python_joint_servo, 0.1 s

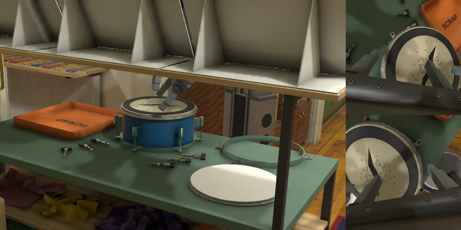R joints 102 -7 -107 113 -71 -9 60, 411 40 989, 21 8 -98, -50 -85 -17, 100. L joints 93 54 -112 127 -36 -26 -57, 502 208 991, 45 -42 -79, -50 -85 17, 100. Torso joints 800. Base. Camera 1411 1490 1386, -58 -77 -27, -81 59 3
right.servo_j([1.772, -0.130, -1.863, 1.966, -1.238, -0.155, 1.051])
right.gripper.move(0.100)
left.servo_j([1.625, 0.941, -1.959, 2.224, -0.628, -0.446, -0.998])
left.gripper.move(0.100)
torso.move(0.800)
base.move(0.000, 0.000, 0.000)

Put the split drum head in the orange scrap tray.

right.servo_j([1.723, -0.136, -1.899, 1.946, -1.224, -0.205, 1.034])
left.servo_j([1.557, 0.938, -1.961, 2.194, -0.574, -0.472, -1.064])
